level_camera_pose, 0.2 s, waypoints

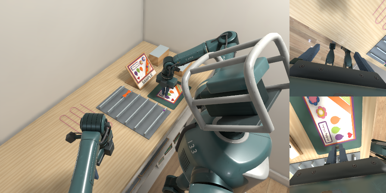R 139 873 890, -1 100 -3, 83 -1 -55, 10. L -132 691 363, 0 100 0, 29 0 96, 110. Base. Camera 920, 2 71 70, 100 -2 0
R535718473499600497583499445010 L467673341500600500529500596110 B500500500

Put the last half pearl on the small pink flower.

R540719485499600497584499445008
